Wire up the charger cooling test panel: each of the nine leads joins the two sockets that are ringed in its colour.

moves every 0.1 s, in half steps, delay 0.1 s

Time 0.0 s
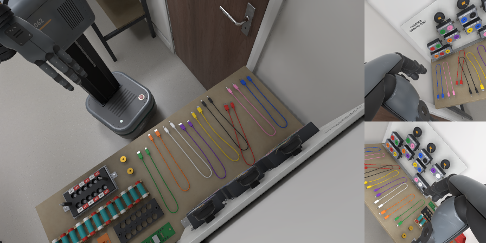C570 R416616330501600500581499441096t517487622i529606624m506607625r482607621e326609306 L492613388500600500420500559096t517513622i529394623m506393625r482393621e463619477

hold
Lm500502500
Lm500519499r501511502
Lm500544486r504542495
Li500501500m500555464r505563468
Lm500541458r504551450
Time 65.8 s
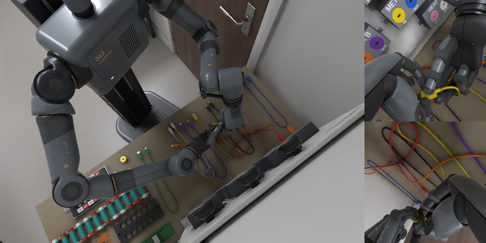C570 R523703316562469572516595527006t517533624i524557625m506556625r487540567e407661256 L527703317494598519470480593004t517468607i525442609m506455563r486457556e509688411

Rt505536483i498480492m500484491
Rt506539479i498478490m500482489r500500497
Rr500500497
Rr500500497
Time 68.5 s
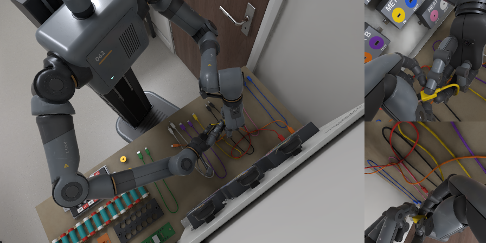C570 R523703316562469572516595527002t516536623i524555625m506555624r486542556e408661256 L527703317494598519470480593015t517476607i526432609m506456573r487459565e509689411

L502468493m500500501r500500501
L501462492
L499466493
L502478496
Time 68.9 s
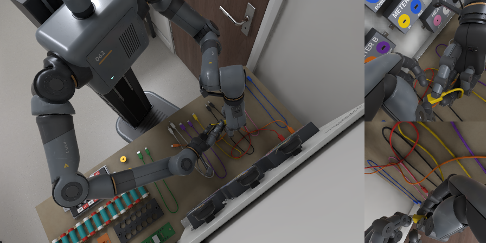C570 R523703316562469572516595527002t516536623i524555625m506555624r486542556e408661256 L527698316494598519470480593015t517476607i526432609m506456575r487459566e511687408

L502490499
hold
hold
L504502512495488504500t500498500i500502500
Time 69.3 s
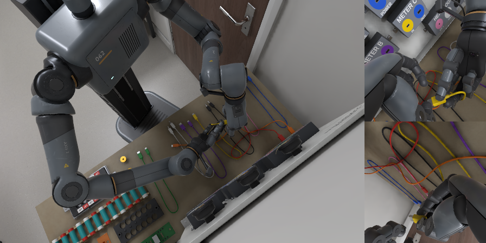C570 R523703316562469572516595527002t516536623i524555625m506555624r486542556e407661256 L528695315494598519470480593015t517476607i526432609m506456575r487459567e512686407

L510506525491474507500t501497500i500503499m500500499
L518512545483456514500t500498500i500501500m500501500
R502500503498504501500 L524514563474438518500t500497499i500503499m500500499r500500499
R516508500498514504500 L527518573471428521500t499500500i500499500m500500501r500501500
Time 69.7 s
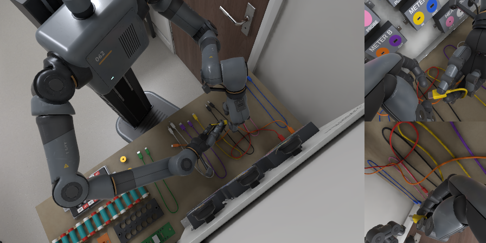C570 R523703316562469572516595528002t516536623i524555625m506555624r486542556e407661256 L529696320485598510453485587012t518473607i526434609m506456574r487459567e508690413

R533518497495528507500 L527518576471426521500t500501500i500499500
R556532494492548512500 L525520577472426520500r500500501
R575540492488562517500 L522522579475426517500
R584538490488570520500e557538534 L515528590487430510500
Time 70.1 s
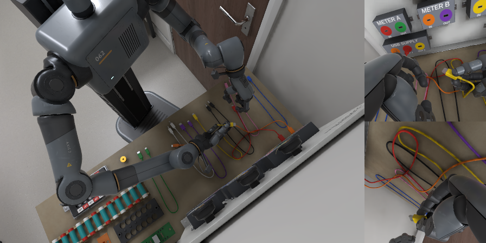C570 R531707315577475559516597520002t516536623i524555625m506555624r486542556e409665258 L535700335474593475415490552012t517473607i526434609m506456575r487460567e490700428

R588532489488574520500e577540546 L509532602503434500500
R584524490488574520500e593534556 L500536607516438495500
R581514489488570520500e603524569 L496540611527442492500
R574508487491560517500e598512573 L494540609531446491500
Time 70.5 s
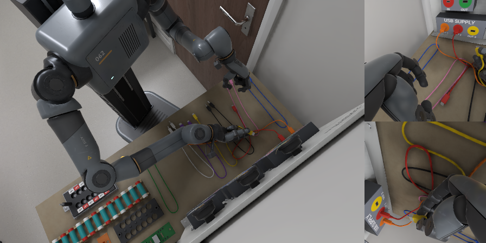C570 R551714311599490513509599505002t516536623i524555625m506555624r486542556e425673267 L538706357488592463401489504012t517474607i526434609m506456575r487460567e471704439

R564506485491550515500 L495540603529448492500
R546504484495532509500 L496546582523458494500
R528502483498516504500 L496548557518470496500
R513500484 L497540528510484497500
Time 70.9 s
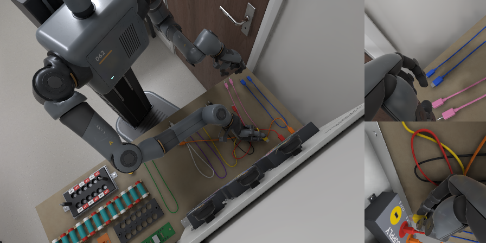C570 R564716307598500478500600497002t516536623i524555625m506555624r486542556e442674281 L538716379505598480406497465012t517474607i526434609m506456575r487460567e461702446

L497528510
L500514503
L500504500
hold
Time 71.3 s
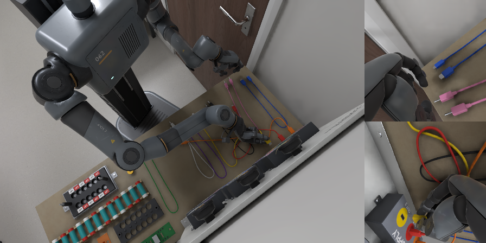C570 R566716305597500475499600497002t516536623i524555625m506555624r486542556e444674282 L538722383507599485409500459012t517474607i526434609m506456575r487460567e457702448

hold
R502500496502498499500 L500508497500498500500
R507500492504498499500 L502518496500494500500
R508500488504498499500 L502528496500490500500
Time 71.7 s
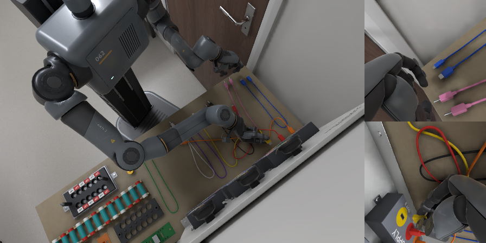C570 R566716305597500476499600498002t516536623i524555625m506555624r486542556e443674282 L538723383507599485409500458012t517474607i526434609m506456575r487460567e457702448

R510498487504498499500 L502534496500490500500
R509500485 L500532497500494500500
R508500488 L499524498
R508498488 L500518497
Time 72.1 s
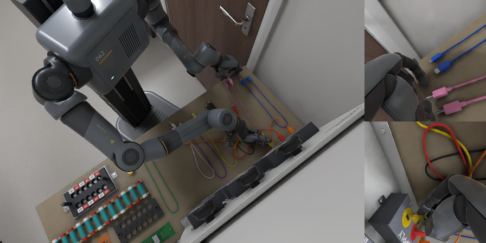C570 R568716302597500477500600501002t516536623i524555625m506555624r486542556e444673281 L538729382508599486412500453012t517474607i526434609m506456575r487460567e456703446

R507496487 L502512496
R508496484 L504504486
R510498484 L507502479
L506502482t500500501
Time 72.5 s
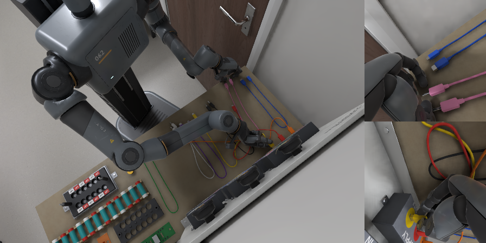C570 R569716301597501478500600501002t516537623i524555625m506555624r486542556e444672281 L538732381508599485412500453012t517474607i526434609m506456575r487460567e456703445

L504502486
hold
hold
hold
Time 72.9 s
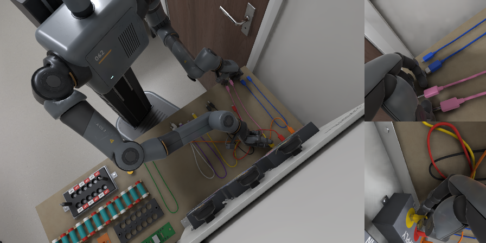C570 R569716301598501478499600501002t515537623i524555625m506555624r486542556e444672281 L539732379508599485412500453012t517473607i526434609m506456575r487460567e458704442

R515494478t509545472i498473486m500477486r500501500
R519492469t509547470i498472485m500476485 Lt500501501
R520492467
R521492468i498471485
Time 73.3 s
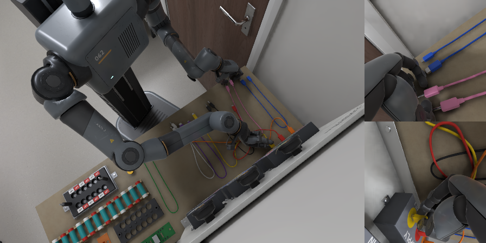C570 R569716300598501478499600501002t515537623i524555625m506555624r486543556e444672281 L539732379508599485412500453012t517473607i526434609m506456575r487460567e458704442

R512494483t510547470
R505496493
R503500500
R499502506t510547469i498470484m500474484
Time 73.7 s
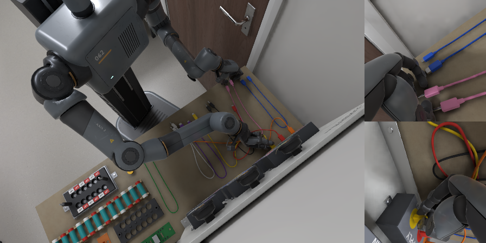C570 R569716300598501478499600501002t515537623i524556625m506556625r486543556e444672281 L539731379508599485412500453012t517473608i526434609m506456575r487460567e458704442

R499502506
hold
R498500504
R499500506 L500504500
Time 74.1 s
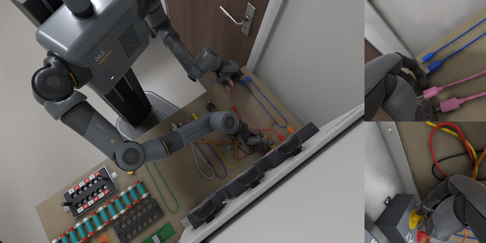C570 R569716300597500477500600501002t515537623i524555625m506556625r486543556e444672281 L539732378508599486412500453012t517473607i526434609m506456575r487460567e458704442

Rt510547470i498472485 L500504500500498500500t501498500i500502500
Rt507537481i498480490m500482489r500499502 Lt501496500i500505500
Rt503511496i500498498m500498497r500497506 L502504499
R500500503t502492500i501510499m500510499r500499507 Li499505500
R497500502t501489501i501512500m500512500r500498507 L502502499i500505500
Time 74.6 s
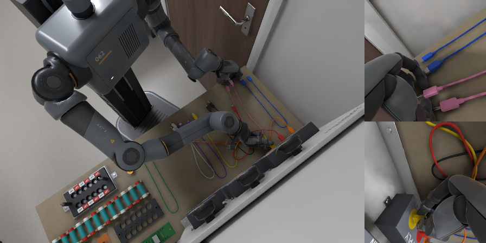C570 R569716300597500477500600500003t516537623i524556625m506556625r487542559e444672282 L539732378508599485412500452007t517471607i525438609m506456575r487460567e458704442

R491502502t501488500i501511499m500511500r500499505 Lt500498500i500505500
R483500501t500493501i500505500m500504501r500499504 L502502499t500498500i500505500
R462500504t500498500i500501500 Lt500497500i500505500
R443500512t500501500i500499500r500500501 L502500499t500499500i500501499m500500499r500500499
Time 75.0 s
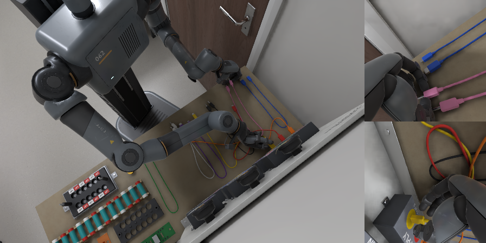C570 R567716301597500477500600500026t517526623i525568624m506569624r487540566e443673280 L539732378508599485412500452003t518469607i525443609m506456575r487460567e458704442

R427496514502494499500i500499500 L500492500t501496498i500504497m500500497r500500497
R419492513503484495500 L500482500t501492496i499508494e511500501
R411486509507466489500 L500464497502504499500t501491496m500500497r500500497
R407480505510448484500m500500499 L500450490503508500500i499509496m500500497r500500497
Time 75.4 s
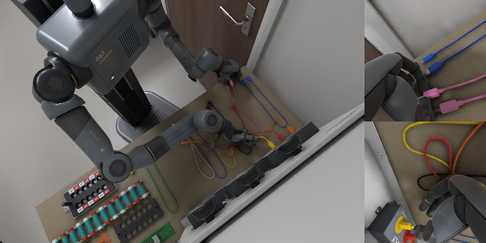C570 R553715303598499483501600502024t517526623i525567624m506567625r487540567e431674272 L539730378508599486412500452001t517468606i525444608m506456573r487460565e459704442

R407476502512440480500 L498448471507524505500t501495499i500506498m500500497r500500497
R413476500512438480500 L495454448510542510500t501496499i500505498m500500497r500500497
R430482499510450484500 L493464427513562513500m500500497r500500497
R445490495507460487500 L493472411517576515500m500500497e583490473
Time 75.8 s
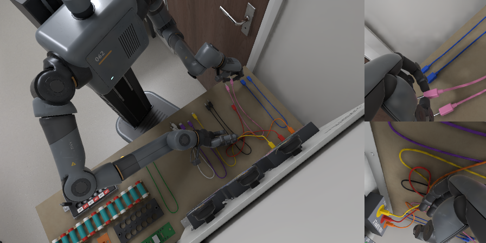C570 R533710305597487522511599513024t517526623i525567624m506567624r487540567e407668259 L538720372502599489405499468001t517468607i525445609m506456569r487460561e466705439

R443496489507462487500 L492476407518580516500m500500497r500499497e588486463
R434498481507462487500 L492476407517580515500t501494498i499506496m500500497e585484453
R439498482506470488500 L488476405514580514500t502493498i500507496e579482448
R459498487503478490500 L485478407510580513500t502492497i500508495m500499498r500499499
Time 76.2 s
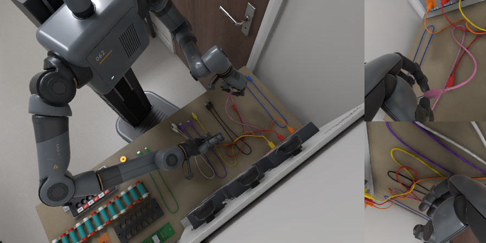C570 R519708304585476547515596522024t517526623i525567624m506567624r487540567e393664257 L536714353490599505404489525001t517468607i525445609m506456565r487459558e484702431

R481500495501488494500 L487482413505578509500t502491496i499509494
R496500498 L487486419501576507500t502490496i499510494r500499499
L485488420499574506500
L484486421497574505500
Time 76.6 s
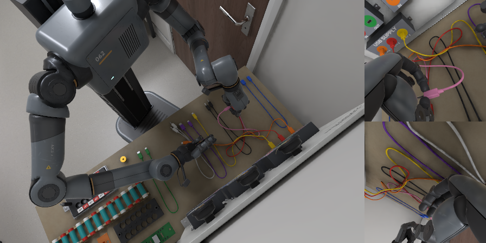C570 R513708303579472555517596524024t517526623i525567624m506567624r487540567e389664257 L533710334490598518435480573001t517467607i525445609m506455564r486458557e498697420

L483486424497574505500
L484488428497568505500
L489492445498550504500
L494494467497532502500
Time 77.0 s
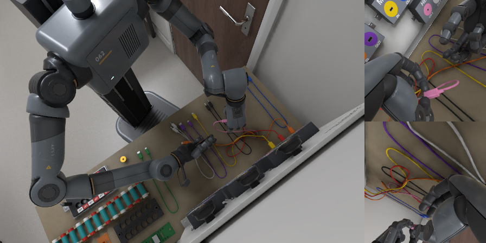C570 R513708303579472555517596524024t517526623i525567624m506567624r487540567e389664257 L530707318498598521483479596001t517467607i525445609m506455564r486457556e506691410

L496498485497514502500
L498500497498504501500t502492497i500509495
Lt501495498i499506497
Lt501496498i499505497
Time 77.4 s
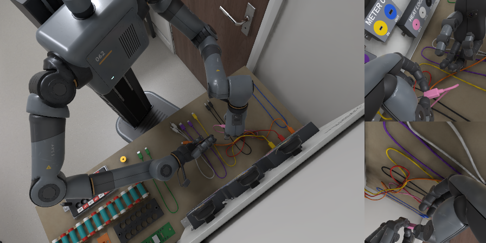C570 R513708303579472555517596524024t517526623i525567624m506567624r487540567e389664257 L529706313500598520498480598001t517467607i525445609m506455564r486457556e508689406

hold
hold
R505500506
R511500514
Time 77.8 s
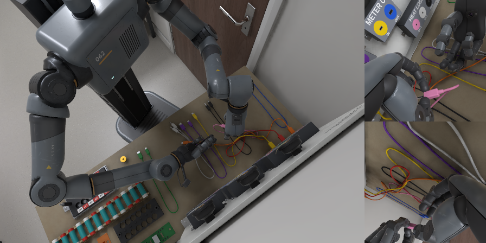C570 R513708303579472555517596525024t517526623i525567624m506567624r487540567e389664257 L529706313500598520498480598001t517468607i525445609m506455564r486457556e508689406

R519498524500502500500
R528496532
R531494536500502500500
R532494534
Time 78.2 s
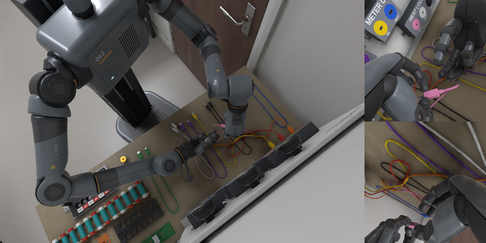C570 R517708307579472554517595524024t517526623i525567624m506567624r487540567e393666258 L529706313500598520498480598001t517468607i525445609m506455564r486457556e508689406

R524494527500502500500
R518492519
R510494513
R506496508
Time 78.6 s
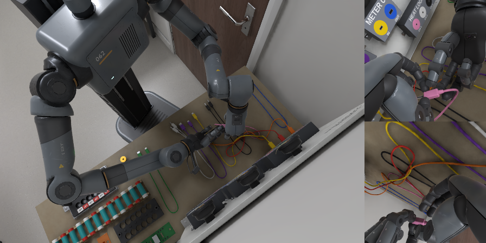C570 R523706313580472553517595524024t517526623i525567624m506567624r487540567e399668258 L529706313500598520498480598001t517468607i525445609m506455564r486457556e508689406

hold
R501500502
R500500500
hold
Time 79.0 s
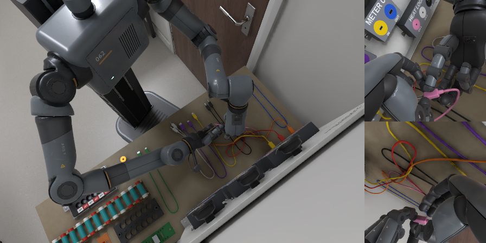C570 R524706314580472553517595524024t517526623i525567624m506567624r487540567e400668258 L529706313500598520498480598001t517468607i525445609m506455564r486457556e508689406

Rt500502500i500498500m500498500
Rt500504500i500496500m500496500
Ri500496500
Rt500504500i500495500m500496500
Rt500503500i500495500m500496500
Rt500503500i500495500m500496500
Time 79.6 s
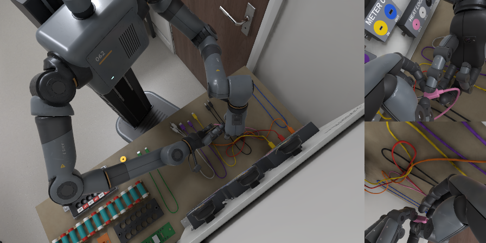C570 R524706314580472553517595524016t517530623i525563625m506563624r487540567e400668258 L529706313500598520498480598001t517468607i525445609m506455564r486457556e508689406

Rt500503500i500495500m500496500
Rt499503500i500495500m500496500
Rt499504500i500495500m500496500
Rt500499500i500500499m500496500
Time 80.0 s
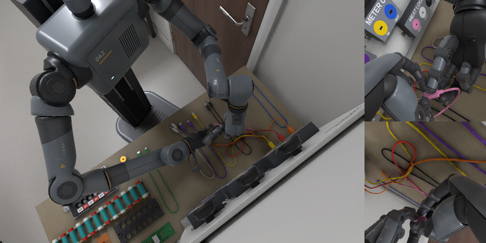C570 R524706314580472553517595524007t517534623i524557625m506558624r487540567e400668258 L529706313500598520498480598001t517468607i525445609m506455564r486457556e508689406

Rt500501500i500498499m500500501
Rt502515495i499491497m500494497r500501498
Rt503529488i499484494m500488493r500500497
Rt505537481i498479491m500483490r500500497
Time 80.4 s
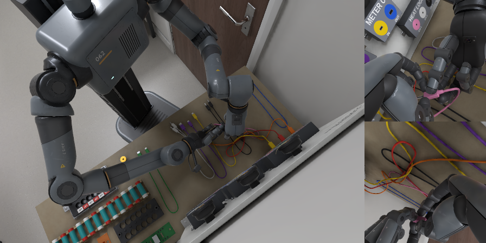C570 R524706314580472553517595524005t517534624i524556625m506556625r487540567e400668258 L529706313500598520498480598002t517468607i525445609m506455564r486457556e508689406

Rr500500497
Rr500500497
Rt506535482r500500497
Ri498479490m500483491r500500497 Lt503495499
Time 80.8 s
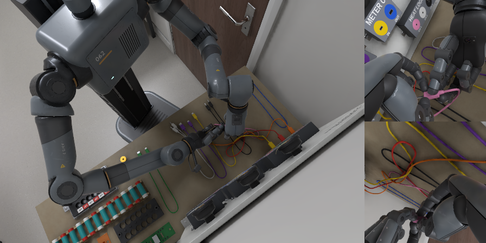C570 R524706314580472553517595524002t516537623i524555625m506556624r487540563e400668258 L529706313500598520498480598002t517468607i525445609m506455564r486457556e508689406

hold
Rt506536481r500500497
L500500500
hold
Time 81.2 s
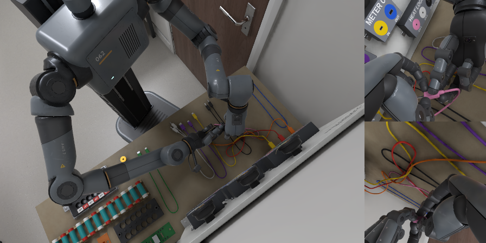C570 R524706314580472553517595524002t516537623i524555625m506556624r487540559e400668258 L529706313500598520498480598002t518468607i525445609m506455564r486457556e508689406

Ri498478490r500501499
Lt501496499i500503498
Lt500499500i500501500
Rm500482490r500501499 Lt500501500i500499500
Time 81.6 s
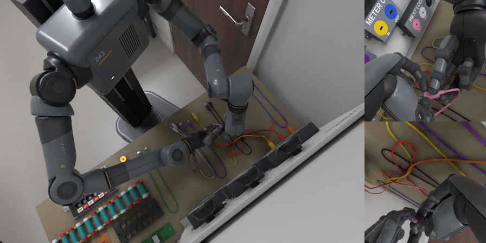C570 R524706314580472553517595524002t516537623i524555625m506556624r487541558e400668258 L529706313500598520498480598002t518468607i525445609m506455564r486457556e508689406

Lt500502500i500499500
Lt500502500i500498500
Lt500503500i500497500
Lt500506501i501493500m500500502r500501502
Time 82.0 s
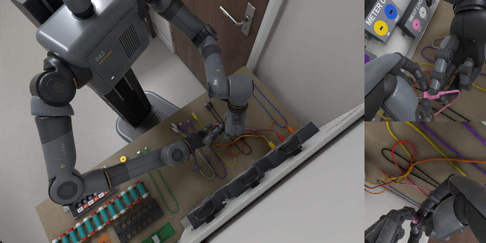C570 R524706314580472553517595524001t516537623i524555625m506556625r487542557e400668258 L529706313500598520498480598005t517470607i525443609m506455564r486457556e508689406

Lt500506500i501492499m500501505r500501505
Lt500502500i501494500m500502507r500502506
Lt500498500m500501507r500502506
Lm500500506r500501505
